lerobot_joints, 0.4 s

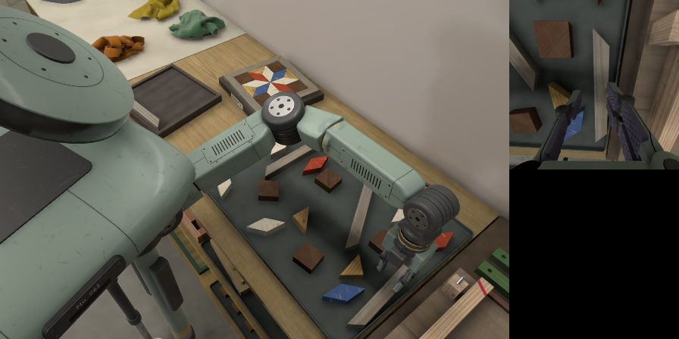R joints 23 109 87 87 71 94 -95, 426 -510 77, 0 1 -100, -28 -96 -1, 40. Torso joints 610. Base. Camera -64 -473 882, 54 36 -76, 55 -83 -1
{"j1.pos": 22.9, "j2.pos": 109.1, "j3.pos": 87.1, "j4.pos": 87.1, "j5.pos": 70.7, "j6.pos": 94.0, "j7.pos": -95.0, "grip.pos": 33, "t1.pos": 610.3, "forward.pos": 0.0, "left.pos": 0.0, "turn_left.pos": 0.0}

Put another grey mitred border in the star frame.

{"j1.pos": 24.9, "j2.pos": 108.4, "j3.pos": 88.6, "j4.pos": 85.0, "j5.pos": 71.8, "j6.pos": 93.0, "j7.pos": -95.9, "grip.pos": 33, "t1.pos": 610.3, "forward.pos": 0.0, "left.pos": 0.1, "turn_left.pos": 0.0}
